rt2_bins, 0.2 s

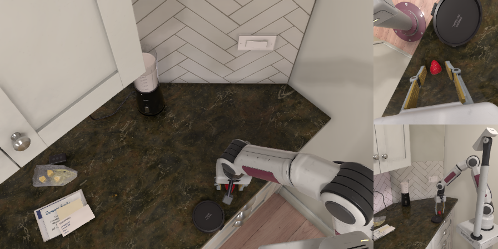R 334 263 21, 7 -1 -100, 16 99 0, 57. Camera -85 414 1291, 46 -3 -89, -12 -99 -3

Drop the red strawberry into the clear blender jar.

0 128 128 128 128 128 128 204
